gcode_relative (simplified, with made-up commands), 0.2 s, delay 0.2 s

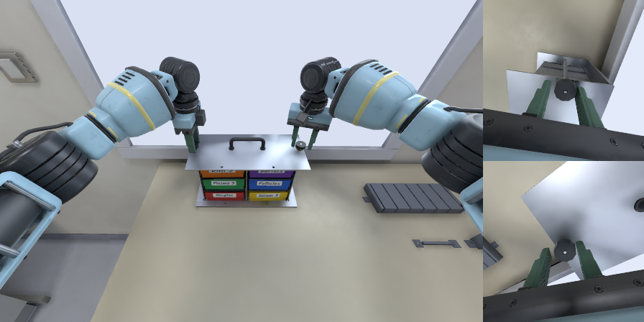R 621 -190 216, -1 -1 -100, 32 95 -1, 40. L 620 147 216, -1 1 -100, 100 -8 -1, 39. Base. Head 0 44. Camera 152 0 595, 72 0 -69, 0 -100 0

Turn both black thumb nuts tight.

T1 G91 G1 X-0.1 Y0.5 Z0.4 A0.1 B0.2 C6.8 S0.0
T2 G91 G1 X0.1 Y0.7 Z0.8 A-0.2 B0.0 C6.8 S0.0
